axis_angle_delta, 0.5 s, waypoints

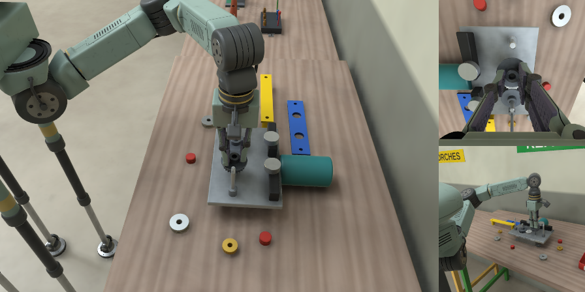R 696 -129 131, 0 0 -100, -100 0 0, 21. Base. Camera 708 -646 670, -6 70 -71, 100 7 -1

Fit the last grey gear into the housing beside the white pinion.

position: 0.0 0.0 -3.3; rotation: -0.13 -0.37 -0.92 0.3; gripper: 2.0
base: 0.0 0.0 0.0
